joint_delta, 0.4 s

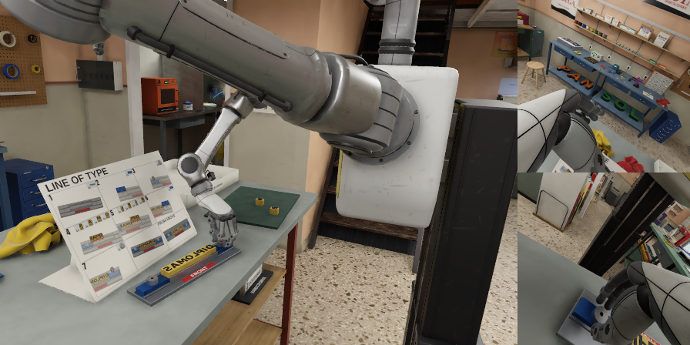R joints 86 39 -124 85 -38 59 43, 471 -131 44, 1 1 -100, -97 26 0, 29, tips 15 28 134, 26 74 135, 7 74 135, -11 44 71. L joints 97 71 -50 117 -107 79 -49, 583 101 588, 44 -70 -57, -80 -59 11, 104, tips 9 10 133, 25 -112 135, 6 -113 135, -11 -113 131. Torso joints 836. Base. Camera 59 791 542, 30 -91 -27, -94 -33 4

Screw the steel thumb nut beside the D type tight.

R522440492467438586400500t500500500i500500500m500500500r500500500 B500500500
